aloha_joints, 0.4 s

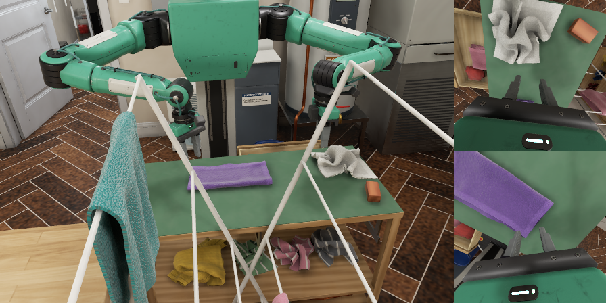R joints 87 39 -99 115 79 -76 37, 520 -118 920, 9 7 -99, 66 -75 0, 39. L joints 72 54 -72 108 -100 95 141, 563 284 964, 3 -1 -100, 100 -2 3, 41. Torso joints 652. Base. Camera 1498 -81 1531, -85 7 -53, 10 99 -4
[1.249, 0.941, -1.255, 1.885, -1.754, 1.654, 2.454, 0.37, 1.512, 0.674, -1.731, 2.001, 1.370, -1.318, 0.637, 0.36, 0.652, 0.000, 0.000, 0.000]

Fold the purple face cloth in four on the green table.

[1.250, 0.998, -1.240, 1.781, -1.732, 1.654, 2.304, 0.37, 1.486, 0.678, -1.709, 1.968, 1.387, -1.311, 0.811, 0.36, 0.652, 0.000, 0.000, 0.000]
